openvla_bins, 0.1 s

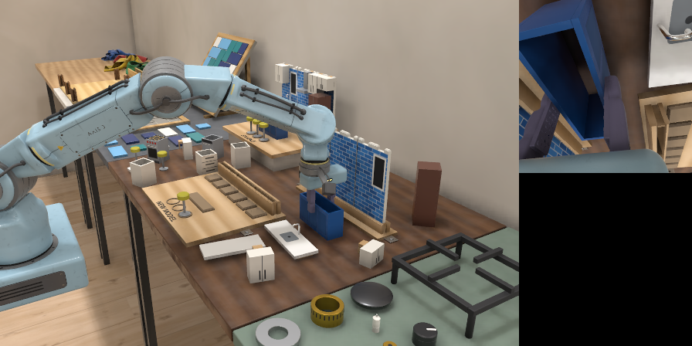R 125 77 1140, 2 92 39, -90 19 -40, 41. Base. Camera 568, -2 -92 -38

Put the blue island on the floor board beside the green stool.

127 120 125 128 128 128 123 128 128 128
